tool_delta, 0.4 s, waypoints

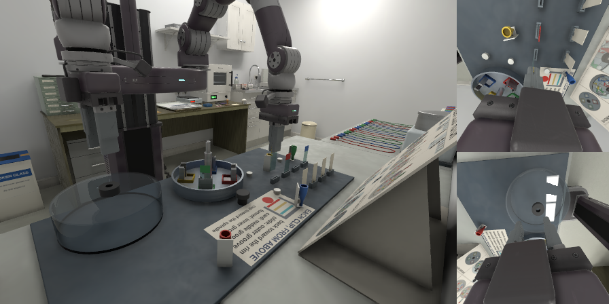R -226 128 384, 0 100 0, -78 0 62, 43. L 136 191 586, 0 100 -1, 62 -1 -78, 0. Base. Camera 1129, 1 34 94, 100 -3 0

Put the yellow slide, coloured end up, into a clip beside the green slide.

R500500500500500500500 L427452433500499586500 B500499500
